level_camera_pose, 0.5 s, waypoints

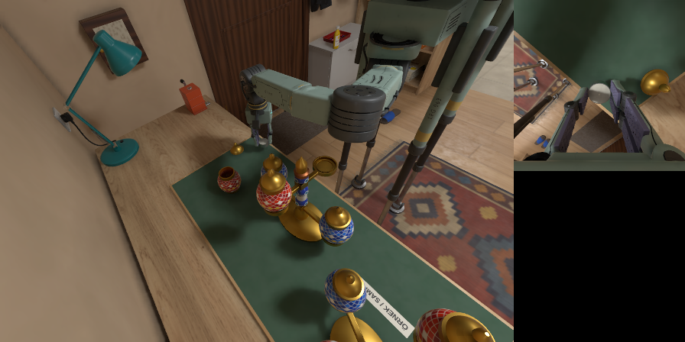R -60 596 679, -1 100 0, -99 -1 14, 36. Base. Camera 664, -11 75 65, 99 14 0
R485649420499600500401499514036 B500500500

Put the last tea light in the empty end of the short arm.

R505616389500600500401500514034
